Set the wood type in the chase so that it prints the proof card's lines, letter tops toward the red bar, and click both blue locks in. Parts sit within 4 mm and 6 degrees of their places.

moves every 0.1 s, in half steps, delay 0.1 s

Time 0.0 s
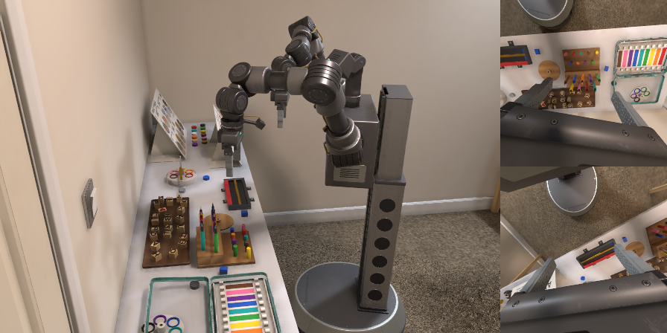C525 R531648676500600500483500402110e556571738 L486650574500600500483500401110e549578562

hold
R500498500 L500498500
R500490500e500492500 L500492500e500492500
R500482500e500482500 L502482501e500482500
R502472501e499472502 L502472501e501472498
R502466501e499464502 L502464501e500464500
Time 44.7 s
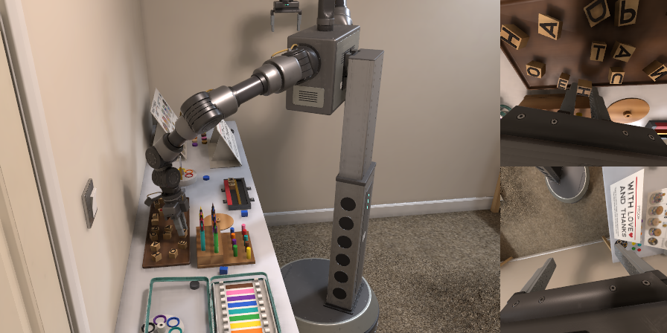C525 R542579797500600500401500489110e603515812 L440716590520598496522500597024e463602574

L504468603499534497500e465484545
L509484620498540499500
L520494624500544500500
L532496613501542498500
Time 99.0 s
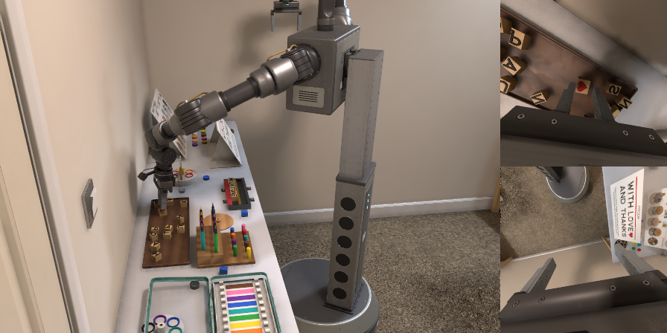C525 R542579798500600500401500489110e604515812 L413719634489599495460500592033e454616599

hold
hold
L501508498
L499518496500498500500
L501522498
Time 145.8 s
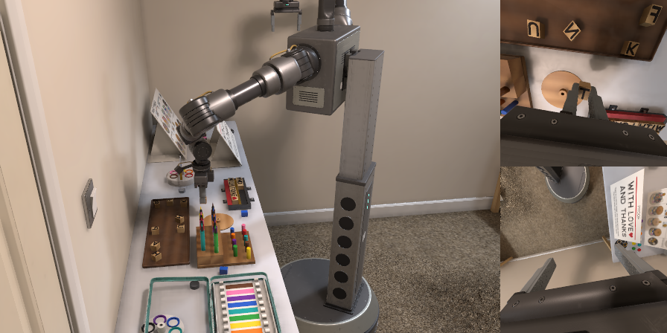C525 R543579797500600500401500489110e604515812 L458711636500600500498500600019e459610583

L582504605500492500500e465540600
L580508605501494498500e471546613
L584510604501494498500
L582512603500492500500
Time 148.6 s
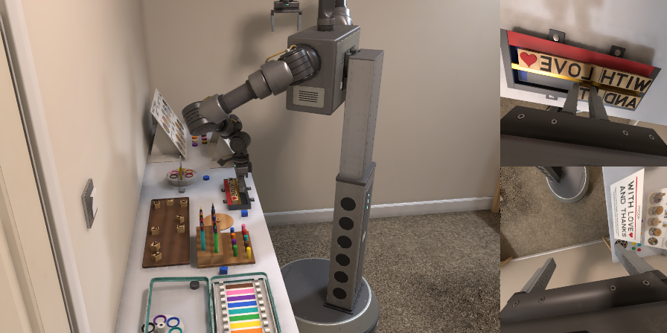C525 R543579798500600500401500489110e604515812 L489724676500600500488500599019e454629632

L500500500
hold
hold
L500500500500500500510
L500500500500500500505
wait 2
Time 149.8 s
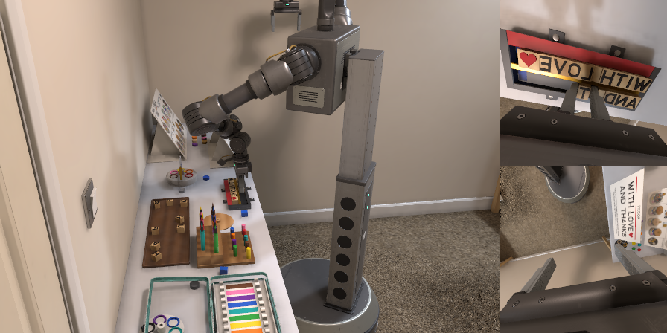C525 R543579798500600500401500489110e604515812 L489723676500600500488500599024e454628633

L494458492500498500500
L483454471500494500500
L461464435499488502500
L444476406499482502505
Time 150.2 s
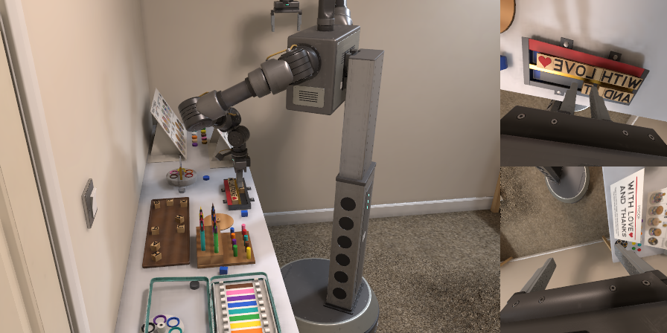C525 R543579798500600500401500489110e604515812 L485715669499600500484500599024e451622625

L436480393499480502500e502452369
L436480388499480502500e512448369
L433480389499478504500e525450369
L434480392499480504500e535450377
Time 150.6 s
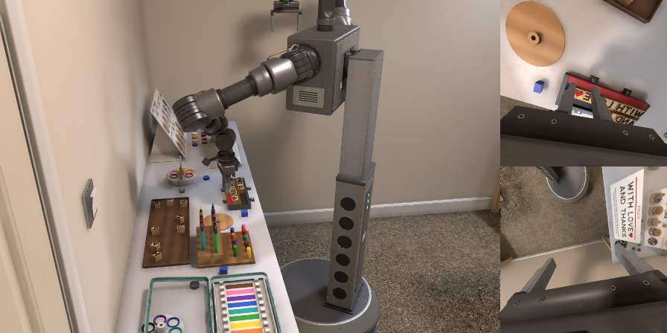C525 R542579797500600500401500489110e604515812 L472711647497600499469500595029e453612597

L431478389499480504500
L433480389499478504500
L434480387499478504500
L433480389499480504500
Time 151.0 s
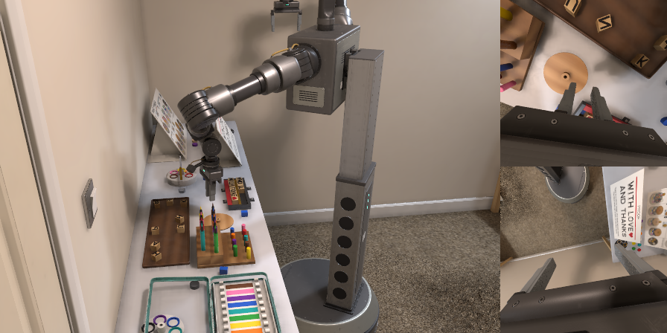C525 R543579798500600500401500489110e604515812 L458706624495600498455500589029e463602574

L433480389497480503500
L435484390497478503500
L435490390497478503500
L434500387497478503500
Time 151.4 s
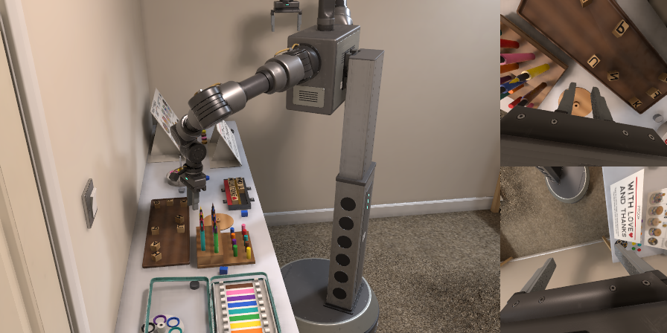C525 R543579798500600500401500489110e604515812 L443703600494600495442500581029e472596562

L433512389499480504500e517490483
L433520389499480504500e506498494
L436528394497480503500e493508508
L443536403497482503500
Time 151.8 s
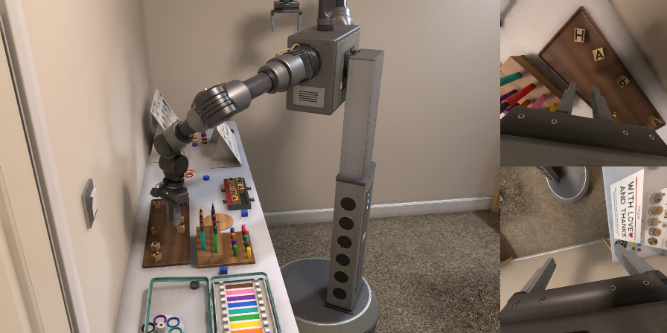C525 R543579797500600500401500489110e604515812 L430707578493600493430500572029e474595561

L448544414497484503500
L459548430497486501500
L474548455497490501500
L486538478
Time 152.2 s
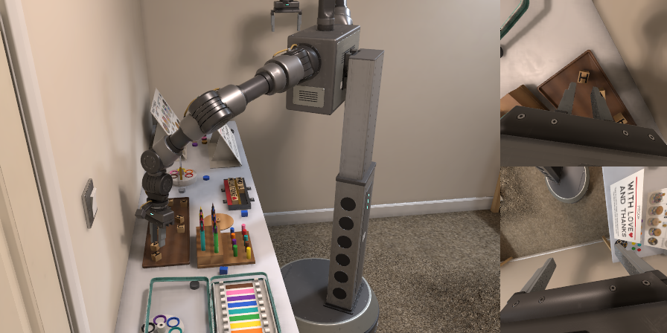C525 R542579798500600500401500489110e604515812 L421716563493599491424500565029e469603567

L496522494
L500506500
hold
hold
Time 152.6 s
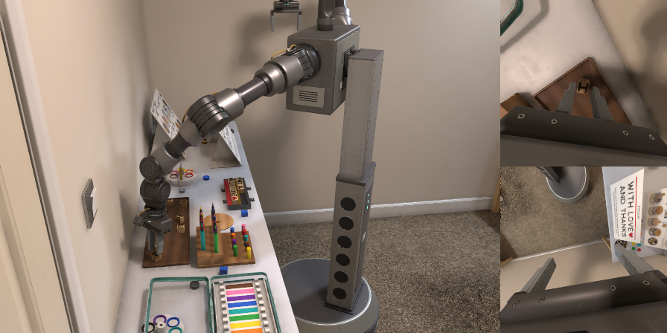C525 R543579798500600500401500489110e604515812 L420719562492599491423500564029e469605568

hold
hold
L502512501
L502524501500502500500
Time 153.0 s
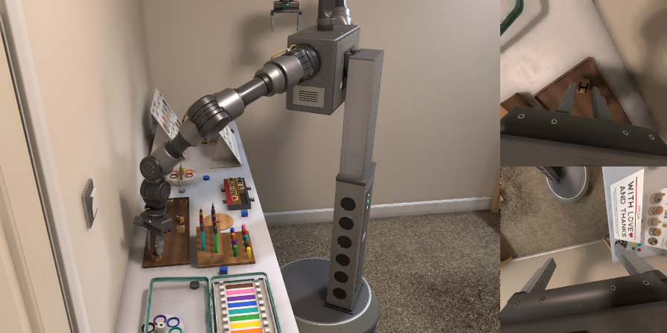C525 R542579798500600500401500489110e603515812 L420720562492599491423500564029e468605569

L502528501
L500524500
L500516500
L499508502500500500471
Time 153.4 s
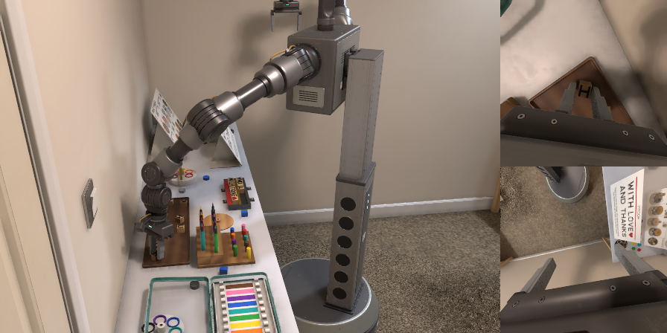C525 R542579798500600500401500489110e603515812 L420725562492599491424500565029e468609571

hold
hold
hold
L500494500
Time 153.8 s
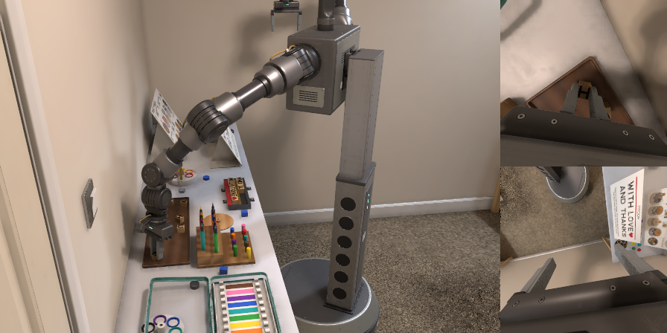C525 R543579798500600500401500489110e603515812 L420725562492599491424500565020e468610571

L500474500
L501452504500504500500
L508444537500520500500
L520452575500540500500
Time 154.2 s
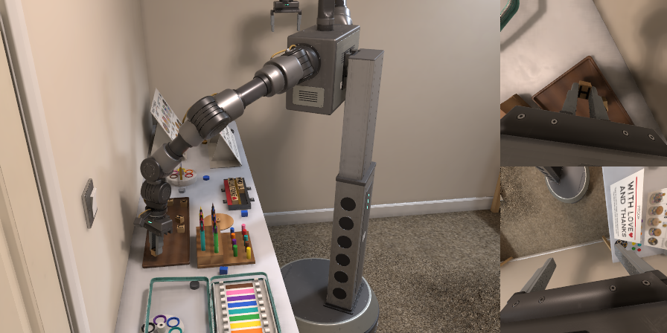C525 R542579797500600500401500489110e603515812 L421718565492599491428500569020e469603567

L528470606500556500500
L534484620500562500500e496480499
L541494625502558501500e488490509
L549496619503548499500
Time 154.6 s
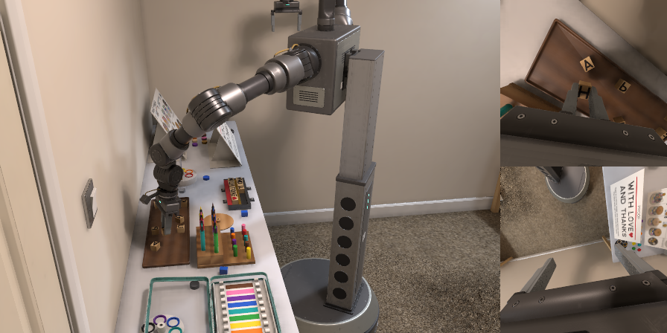C525 R543579798500600500401500489110e604515812 L428713588488599495462500593020e469598566

L557498609501536498500
L563500605500528500500
L567500598500520500500
L567500594501512498500
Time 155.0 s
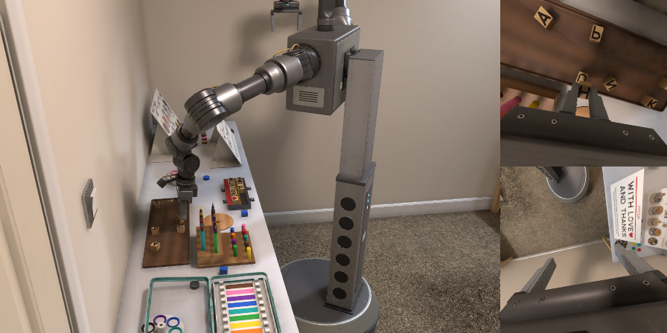C525 R543579797500600500401500489110e603515812 L441713610487599498483500599020e466601570

L566502589501508498500e470518542
L567504585500506500500e467520550
L569502582500504500500e467524556
L569502580e468532565
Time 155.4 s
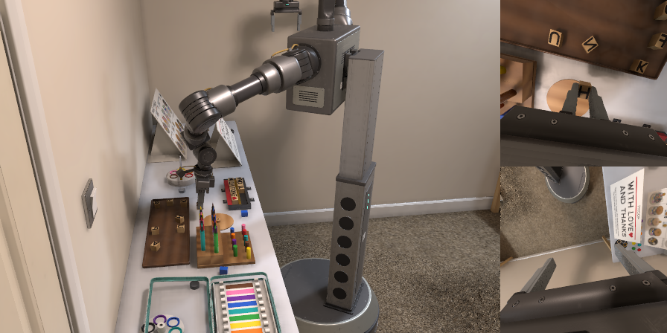C525 R542579798500600500401500489110e603515812 L455713628487599498488500599020e460605580

L570504578e468536573
L570504578e467536586
L568502577e470538597
L569502580e472540609
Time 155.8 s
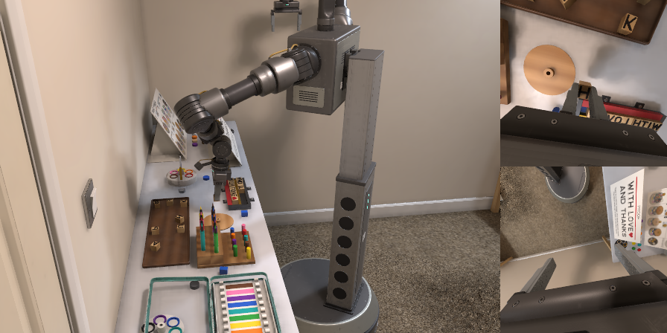C525 R542579797500600500401500489110e604515812 L470714644488599499488500599020e453613597

L569504580e478540624
L569504580
L568504577
L564506571e504528633
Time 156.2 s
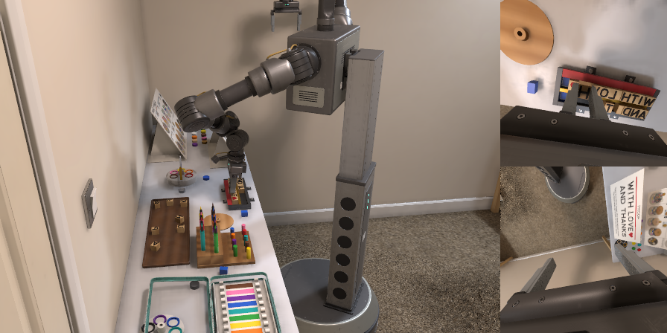C525 R542579798500600500401500489110e603515812 L484714661488599499488500599020e450621624

L546520550e509524594
L521534524e513526536
L506528506e510520501
L501512498e504508495
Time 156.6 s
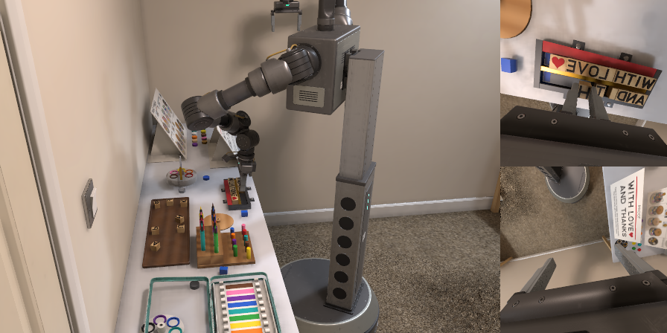C525 R543579798500600500401500489110e604515812 L490720668488599498488501599020e453626636

Le499500496
hold
hold
hold
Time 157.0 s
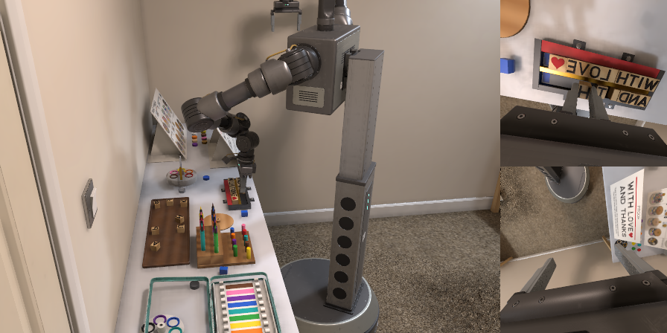C525 R543579798500600500401500489110e603515812 L490720668488599498488500599020e453626635

L500500500
hold
hold
hold
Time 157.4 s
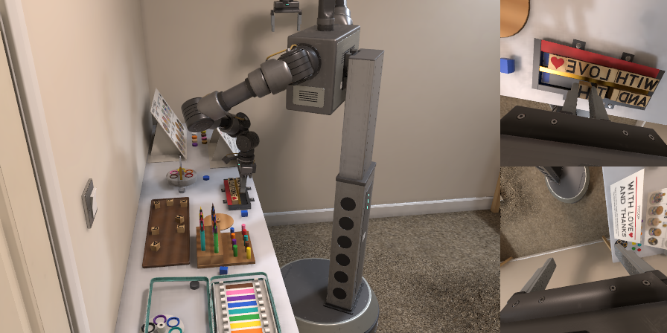C525 R542579797500600500401500489110e604515812 L490720667488599498488500599020e453626635

hold
L502502501
L503504503
L503508503
L504510501
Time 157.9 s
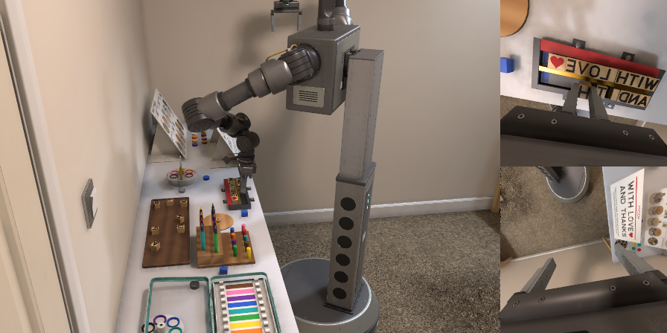C525 R543579798500600500401500489110e604515812 L491720668488599498488500599020e453627636

L502512501
L499508504
L499508508
L500506513
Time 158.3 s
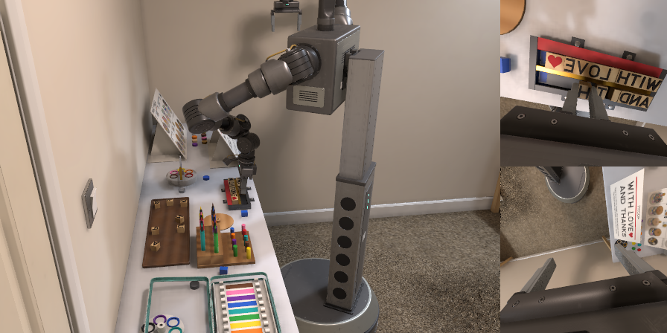C525 R543579798500600500401500489110e603515812 L491722668488599498488500599020e454628636

L502502513
L502500513
hold
hold
